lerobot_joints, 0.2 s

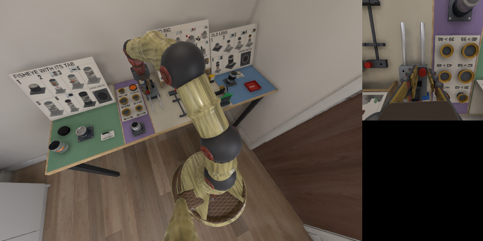R joints -17 20 22 73 0 65 -168, 655 197 97, 0 0 -100, -9 100 0, 29. Torso joints 40. Base. Camera 40 172 713, 46 -16 -87, -33 -94 0
{"j1.pos": -17.4, "j2.pos": 20.4, "j3.pos": 21.9, "j4.pos": 73.0, "j5.pos": 0.1, "j6.pos": 64.6, "j7.pos": -167.9, "grip.pos": 22, "t1.pos": 39.5, "forward.pos": 0.0, "left.pos": 0.0, "turn_left.pos": 0.0}

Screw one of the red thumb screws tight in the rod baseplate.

{"j1.pos": -17.4, "j2.pos": 20.5, "j3.pos": 21.8, "j4.pos": 73.0, "j5.pos": 0.1, "j6.pos": 64.7, "j7.pos": -167.4, "grip.pos": 0, "t1.pos": 39.5, "forward.pos": -0.1, "left.pos": 0.0, "turn_left.pos": 0.0}
